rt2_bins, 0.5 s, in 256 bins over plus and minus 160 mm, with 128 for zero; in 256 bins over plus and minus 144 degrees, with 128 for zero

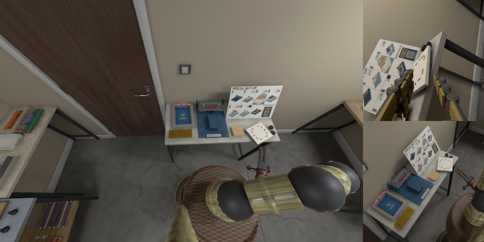R 352 -421 907, 89 -39 -23, -38 -36 -86, 43. Base. Camera 37 187 1899, 49 3 -87, 5 -100 0

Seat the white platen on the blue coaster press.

0 159 146 103 145 111 118 197 128 128 128
